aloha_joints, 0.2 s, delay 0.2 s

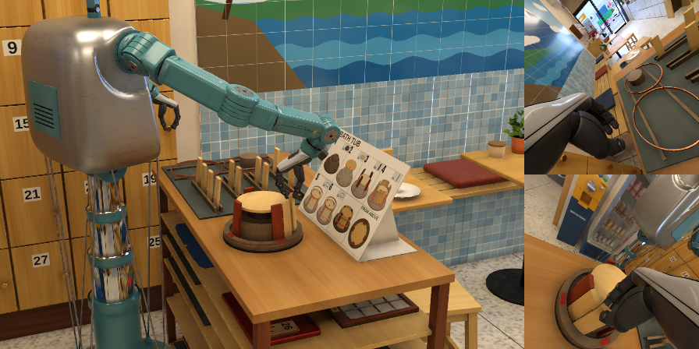R joints 38 60 -47 53 96 -100 -142, 320 -513 146, 1 -2 -100, -59 81 -2, 6, tips 15 34 124, 21 55 125, 4 54 126. L joints 29 55 -49 111 31 -59 44, 450 265 177, 0 0 -100, -99 15 0, 20, tips 15 -29 125, 21 -64 126, 4 -64 125. Torso joints 499. Base. Camera -1007 -1823 864, 64 69 -33, 73 -68 -1
[0.507, 0.953, -0.855, 1.940, 0.540, -1.028, 0.762, 0.21, 0.015, -0.029, 0.125, 0.021, -0.064, 0.126, 0.004, -0.064, 0.125, 0.667, 1.055, -0.817, 0.923, 1.683, -1.745, -2.484, 0.06, 0.015, 0.034, 0.124, 0.021, 0.055, 0.125, 0.004, 0.054, 0.126, 0.499, 0.000, 0.000, 0.000]

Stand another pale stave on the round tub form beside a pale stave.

[0.506, 0.953, -0.855, 1.940, 0.540, -1.028, 0.762, 0.20, 0.015, -0.029, 0.125, 0.021, -0.064, 0.126, 0.004, -0.064, 0.125, 0.646, 1.039, -0.818, 0.913, 1.680, -1.719, -2.493, 0.00, 0.016, 0.048, 0.120, 0.020, 0.046, 0.122, 0.004, 0.049, 0.124, 0.499, 0.000, 0.000, -0.001]
